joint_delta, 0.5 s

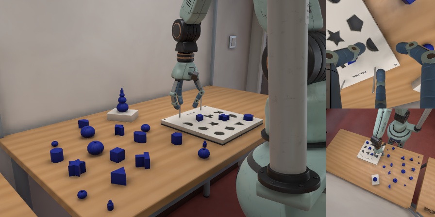R joints 14 17 122 3 33 -47, 374 -101 107, 0 0 -100, 87 50 0, 58, tips 0 -37 147, 32 19 147, -32 19 146. Torso joints 276. Base. Camera -219 616 365, 67 -69 -29, -72 -70 0

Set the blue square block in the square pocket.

R327477527464493721501t500499500i500500500m500500500
